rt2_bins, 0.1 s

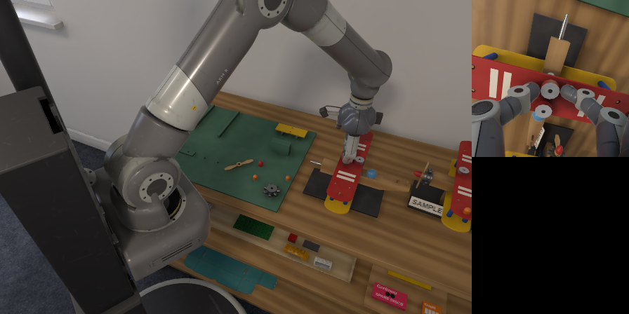R 656 -34 929, 0 0 -100, 74 68 0, 28, tips 0 -27 176, 30 120 161, 0 25 178, -30 118 162. Base. Camera -50 -518 1636, 40 63 -67, 84 -55 -2

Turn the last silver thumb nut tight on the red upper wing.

0 128 128 128 128 128 164 207 128 129 128 128 129 126 128 127 128 128 129 127 128 128 128
